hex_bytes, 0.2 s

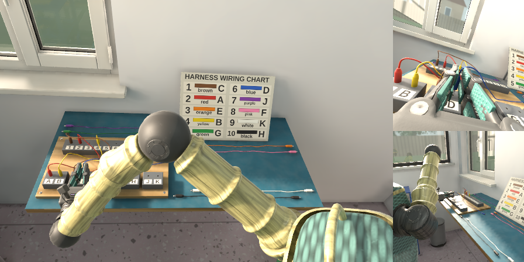R -325 838 630, -7 0 100, 100 0 7, 11. Base. Camera 931, 7 69 72, 100 -10 0

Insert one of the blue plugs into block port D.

7BF805801800812807FFF800800800
